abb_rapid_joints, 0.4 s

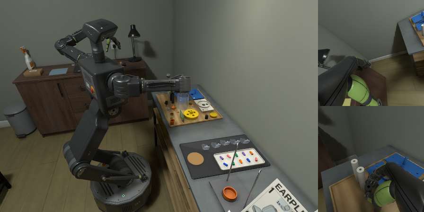R joints 87 29 -114 86 71 -15 71, 556 1 87, -14 57 -81, 97 24 0, 14, tips 15 31 124, 24 60 126, 5 61 125, -10 40 61, -20 39 55. L joints 62 115 -35 112 109 -75 7, 314 484 384, 0 0 -100, -100 0 0, 96, tips 15 12 123, 21 -106 124, 4 -106 125, -13 -107 122, -28 -104 102. Torso joints 394. Base. Camera -307 -1000 815, 49 68 -55, 80 -60 -3
T_ROB_R: MoveAbsJ [86.5,29.2,-114.4,85.6,71.0,-14.6,71.1], vmax, fine, tool0;
T_ROB_R: g_MoveTo 14.0;
T_ROB_R: Set_thumb [14.9,31.0,123.7];
T_ROB_R: Set_index [24.0,59.6,125.6];
T_ROB_R: Set_middle [5.4,60.5,124.7];
T_ROB_R: Set_ring [-9.5,39.7,60.9];
T_ROB_R: Set_little [-20.5,39.0,55.1];
T_ROB_L: MoveAbsJ [61.9,115.0,-34.9,111.8,108.6,-75.0,6.7], vmax, fine, tool0;
T_ROB_L: g_MoveTo 96.0;
T_ROB_L: Set_thumb [15.0,12.0,123.1];
T_ROB_L: Set_index [21.1,-105.6,124.2];
T_ROB_L: Set_middle [4.0,-106.2,125.3];
T_ROB_L: Set_ring [-12.6,-106.9,121.5];
T_ROB_L: Set_little [-28.2,-104.4,102.2];
Set_torso [394.2];
Set_base [0.0,0.0,0.0];

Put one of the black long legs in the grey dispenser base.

T_ROB_R: MoveAbsJ [90.3,30.3,-115.0,88.4,73.3,-16.1,71.3], vmax, fine, tool0;
T_ROB_R: g_MoveTo 0.0;
T_ROB_R: Set_thumb [17.3,52.0,116.3];
T_ROB_R: Set_index [22.0,48.8,121.9];
T_ROB_R: Set_middle [5.2,50.5,120.2];
T_ROB_R: Set_ring [-9.6,40.2,58.3];
T_ROB_R: Set_little [-20.6,39.0,53.3];
T_ROB_L: MoveAbsJ [61.8,114.9,-34.4,111.6,108.7,-75.4,6.8], vmax, fine, tool0;
Set_torso [392.4];
Set_base [-0.1,-0.1,0.0];
